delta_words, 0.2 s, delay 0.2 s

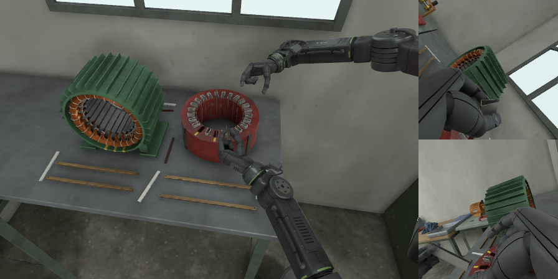R 135 514 677, -27 37 -89, -95 -23 20, 39, tips 13 4 105, 13 75 106, 5 37 62, -8 33 55, -18 33 50. L 52 532 502, -8 -24 97, 100 1 8, 0, tips 14 -32 104, 14 -49 104, 6 -36 57, -8 -35 50, -18 -34 45. Base. Camera 742, 0 75 67, 100 0 0

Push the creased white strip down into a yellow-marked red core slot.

R left 1 down 1 away 1 open 1i500500500m500501500r500500500l500500500 L left 18 up 37 away 85 tipnear 6 cw 15 tipleft 8t499499500i500500499m500500500r500500500l500500500 B500500500
